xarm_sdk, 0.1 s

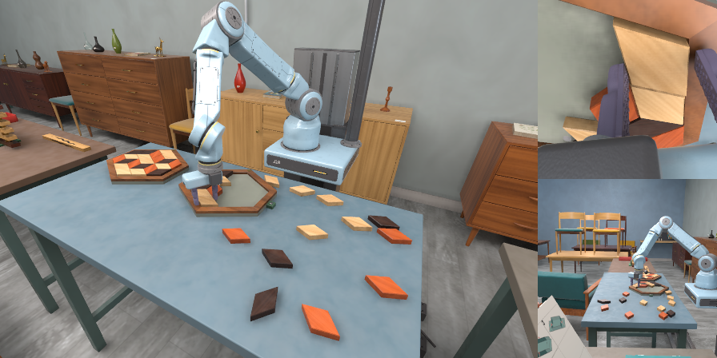R 532 -89 37, 0 0 -100, 86 -50 0, 47. Base. Camera 1046 361 469, -78 -40 -49, -47 88 2
arm.set_servo_cartesian([531.6, -88.9, 36.8, 179.9, 0.1, 59.7])
arm.set_gripper_position(549)
base.move(0.0, 0.0, 0.0)

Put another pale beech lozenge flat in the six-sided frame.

arm.set_servo_cartesian([529.9, -87.8, 41.8, 179.8, 0.1, 59.6])
arm.set_gripper_position(665)
